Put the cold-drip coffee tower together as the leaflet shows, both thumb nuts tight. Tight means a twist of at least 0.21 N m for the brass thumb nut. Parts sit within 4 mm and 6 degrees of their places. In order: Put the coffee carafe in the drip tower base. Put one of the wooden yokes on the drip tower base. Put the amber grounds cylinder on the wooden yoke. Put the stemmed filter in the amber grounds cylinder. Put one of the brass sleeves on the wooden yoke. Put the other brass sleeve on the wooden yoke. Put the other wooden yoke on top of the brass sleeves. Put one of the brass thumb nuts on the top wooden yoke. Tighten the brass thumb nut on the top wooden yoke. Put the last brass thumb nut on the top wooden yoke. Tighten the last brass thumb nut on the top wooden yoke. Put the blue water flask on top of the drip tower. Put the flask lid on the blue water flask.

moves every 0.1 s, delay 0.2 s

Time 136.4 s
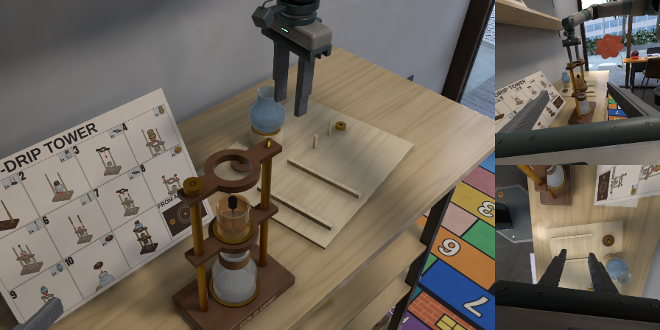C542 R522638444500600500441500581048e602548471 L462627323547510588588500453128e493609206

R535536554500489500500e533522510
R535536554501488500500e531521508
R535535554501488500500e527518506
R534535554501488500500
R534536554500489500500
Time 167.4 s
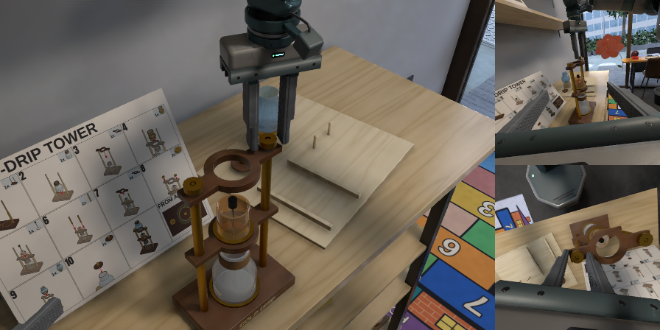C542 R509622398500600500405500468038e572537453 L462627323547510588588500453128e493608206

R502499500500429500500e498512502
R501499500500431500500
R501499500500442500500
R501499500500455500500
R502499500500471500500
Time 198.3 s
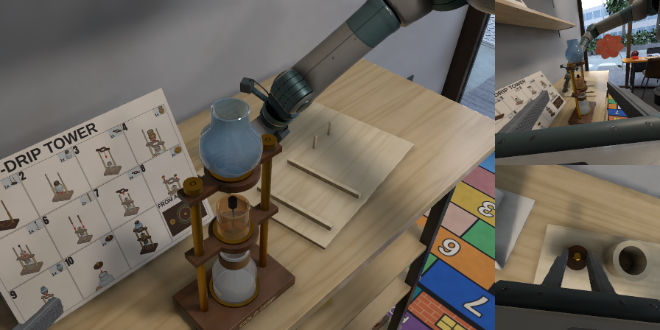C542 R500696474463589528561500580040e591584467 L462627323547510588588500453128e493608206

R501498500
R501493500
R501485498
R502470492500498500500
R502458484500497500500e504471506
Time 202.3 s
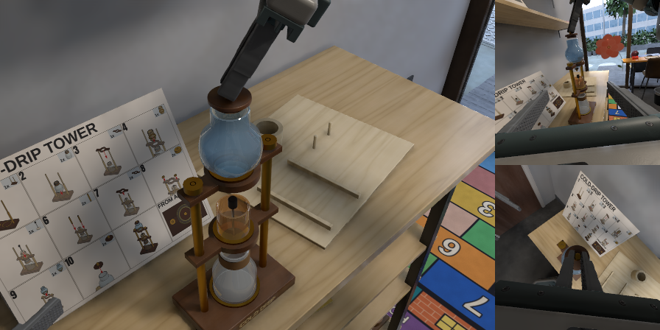C542 R495591386454589505511500599014e581509444 L462627322547510588588500453128e493609206

R502508500
R502504500500500500522
hold
hold
hold
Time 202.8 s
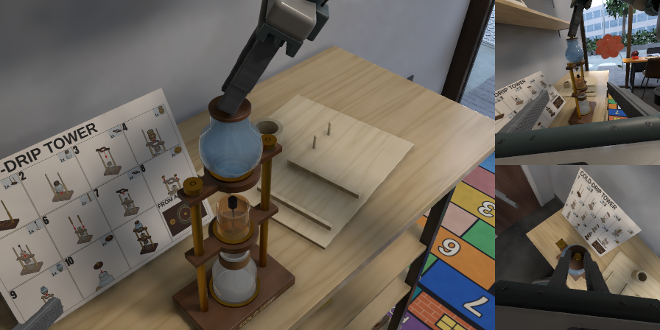C542 R495595386454589506511499599037e580511444 L462627323547510588588500453128e493609206

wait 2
R504494500
R508487500500500500540e506491498
R514473499500500501540
R518461498501500501540
R520452498500500500514
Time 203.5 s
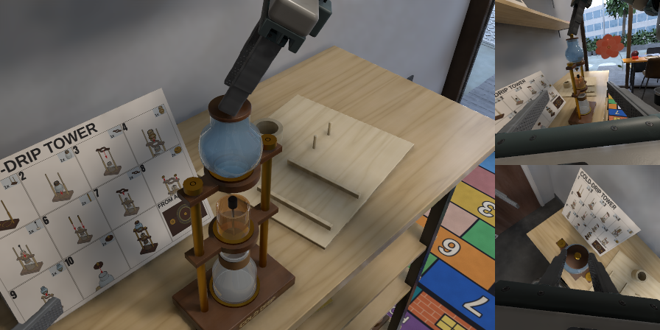C542 R496593386454589506511499599062e580510444 L462627323547510588588500453128e493609206

R520449498
R516458499
R512469499500500500500e514486496
R507482500
hold
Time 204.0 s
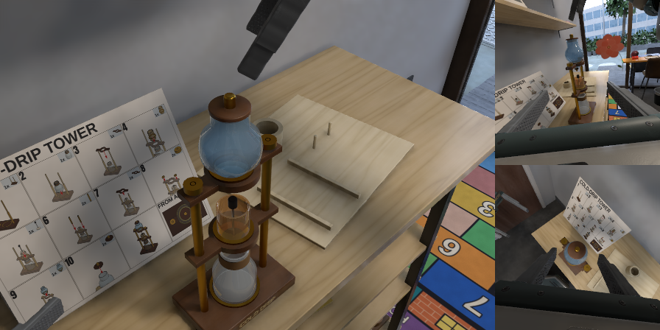C542 R502576385454588506511499599090e590501444 L463627322547510588588500453128e493609206

hold
hold
R502499500
hold
hold
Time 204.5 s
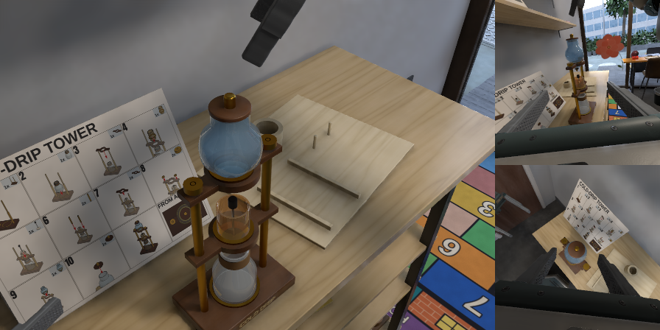C542 R503572385454588506511499599090e592499443 L462627323547510588588500453128e493609206

hold
hold
hold
hold
hold
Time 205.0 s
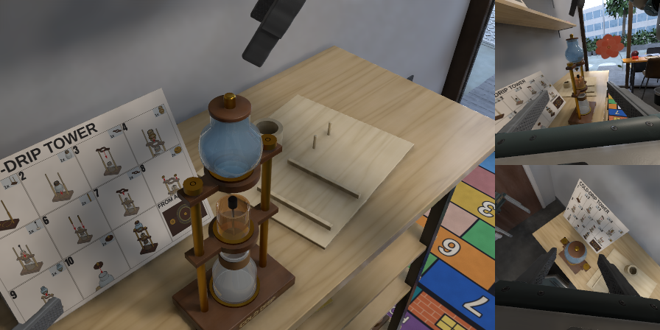C542 R503572385454588506511499599090e592499443 L462627323547510588588500453128e493609206

done
